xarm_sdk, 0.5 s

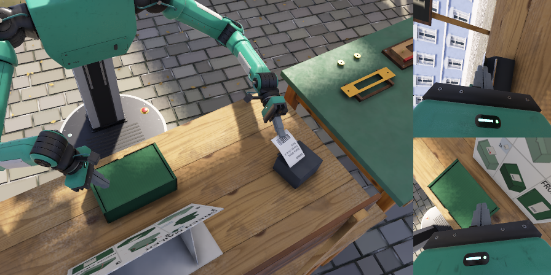R 645 -130 957, 22 45 -87, 90 -44 0, 0. L 680 466 902, 95 -23 -19, -21 -5 -98, 0. Camera 1195 -129 1935, -49 29 -83, 44 90 5
right.set_servo_cartesian([645.0, -129.7, 957.4, -179.7, -29.7, 63.6])
right.set_gripper_position(3)
left.set_servo_cartesian([680.3, 465.7, 902.1, -101.2, -5.3, -102.5])
left.set_gripper_position(3)

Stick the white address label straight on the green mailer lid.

right.set_servo_cartesian([645.5, -129.8, 957.0, -179.6, -29.7, 63.5])
right.set_gripper_position(40)
left.set_servo_cartesian([658.3, 347.2, 923.0, -107.4, -7.9, -104.6])
left.set_gripper_position(28)
